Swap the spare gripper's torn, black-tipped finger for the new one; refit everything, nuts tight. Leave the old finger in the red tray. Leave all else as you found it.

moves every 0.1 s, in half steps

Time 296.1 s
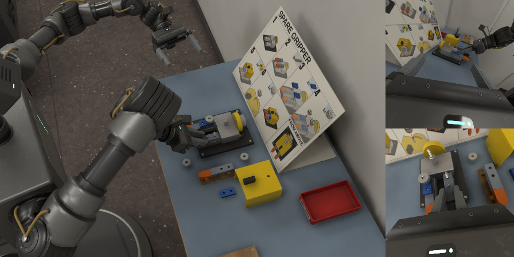C557 R497787430571567521528500404021e471689393 L483767496551512415415495448110e383755535

hold
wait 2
R500490500
R500482500
R500470500
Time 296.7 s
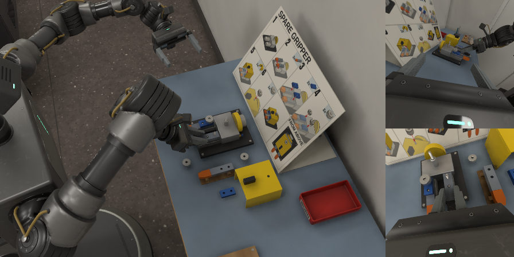C557 R497785430571567521528500404021e471688392 L483767496551512415415495448110e383755535

R498464500
R498454500
R502448498e489454473
R511440494
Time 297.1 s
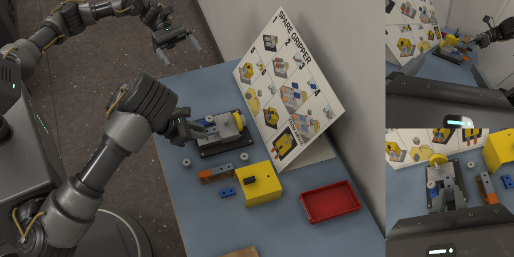C557 R498776430571567521528500404021e470681388 L483767496551512415415495448110e383755535

R526436485
R559444465
R593460446
R617480433
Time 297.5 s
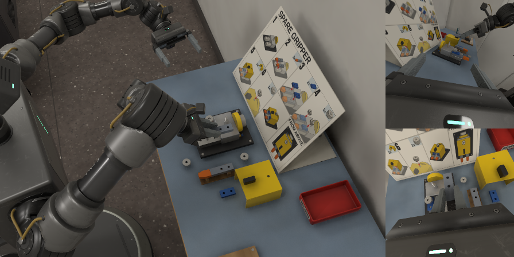C557 R510766423571568521528500404021e475674374 L483767496551512415415495448110e383755535

R623494430e584528377
R624500428500502500500e585548369
R624498428e578560367
R624498428
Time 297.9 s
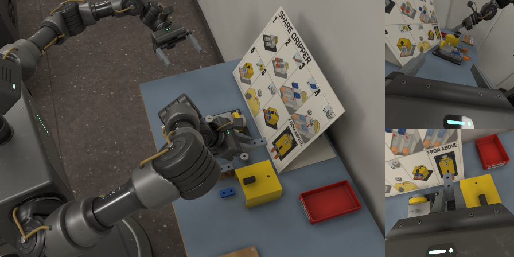C557 R534766410571568520527500404021e491682350 L483767496551512415415495448110e383755535

R626498427e546556381
R626500427500502498500e536558391
R623500430
R624500428
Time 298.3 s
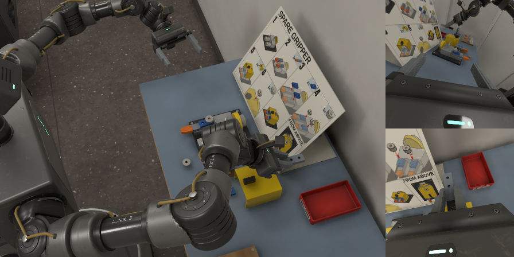C557 R558766396571568519526500404021e498692329 L483767496551512415415495448110e383755535

R623498432
R621500432e513548450
R619510433
R602542442
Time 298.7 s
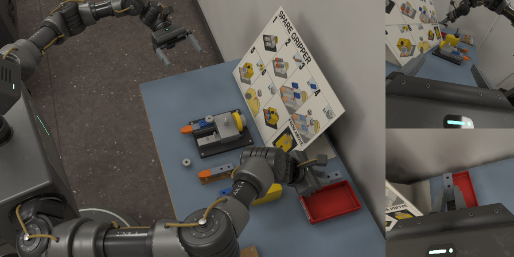C557 R581768383571568519526500404021e501701319 L483767496551512415415495448110e383755535

R577574457500502498500
R541584480
R515570497
R499538506
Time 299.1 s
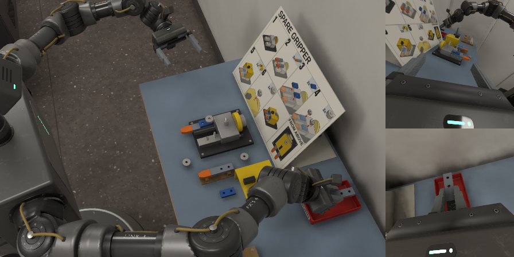C557 R589782378571567518525500403021e503711319 L484767496551512415415495448110e383755535

R495516503
hold
hold
hold
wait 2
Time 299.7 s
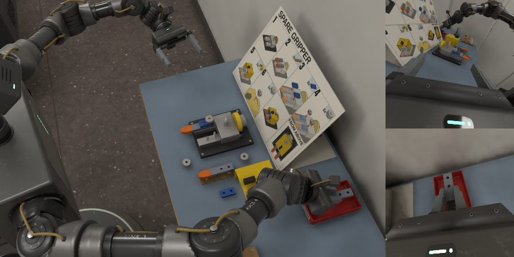C557 R589783378572567519526500403021e504713319 L483767496551512415415495448110e383755535

R497498503
hold
R500498502
hold
hold
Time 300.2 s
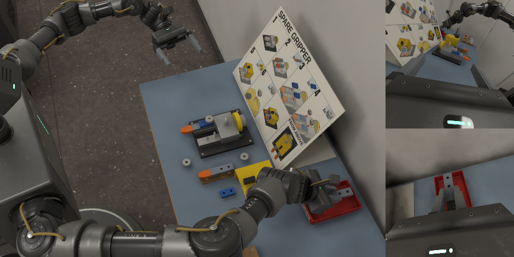C557 R589783379572567519526500403021e504713320 L483767496551512415415495448110e383755535

hold
R496526499
R494550499
R495560497e506546493
R498546498502500500515
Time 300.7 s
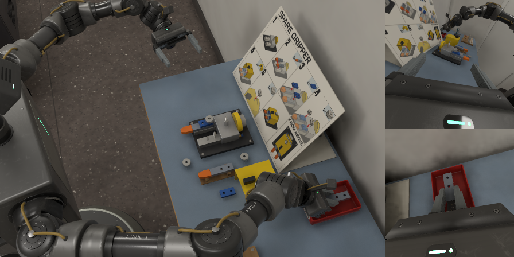C557 R588790379571567519526500403021e504717319 L483767496551512415415495448110e383755535

R498526498502500500511
hold
hold
R500500500
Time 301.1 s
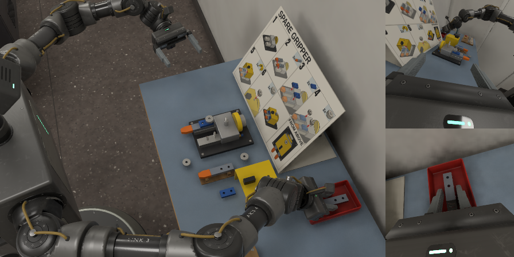C557 R588793378571567519526500403032e505720319 L483767496551512415415495448110e383755535

hold
hold
hold
R500472500
